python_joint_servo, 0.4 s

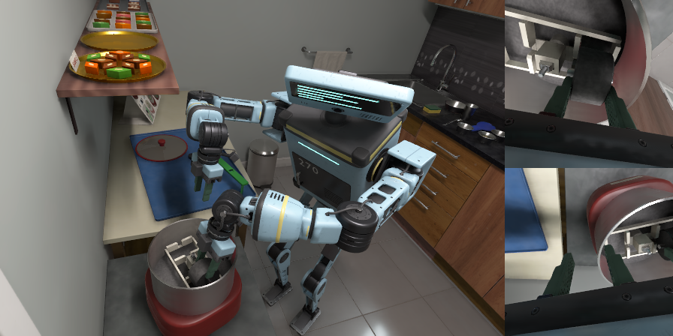R joints 125 37 -84 103 -91 96 -107, 524 -168 228, 17 -2 -99, 13 99 0, 44. L joints 119 9 -94 67 80 -76 53, 647 16 146, 31 -5 -95, 13 99 -1, 46. Torso joints 408. Base. Camera 971 439 870, -61 -55 -58, -72 69 10
right.servo_j([2.173, 0.653, -1.473, 1.803, -1.583, 1.672, -1.868])
right.gripper.move(0.044)
left.servo_j([2.082, 0.149, -1.642, 1.173, 1.392, -1.329, 0.928])
left.gripper.move(0.046)
torso.move(0.408)
base.move(0.000, 0.000, 0.000)

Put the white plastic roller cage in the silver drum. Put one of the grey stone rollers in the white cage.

right.servo_j([2.173, 0.654, -1.473, 1.805, -1.583, 1.672, -1.866])
left.servo_j([2.044, 0.153, -1.653, 1.184, 1.359, -1.301, 0.944])
left.gripper.move(0.033)
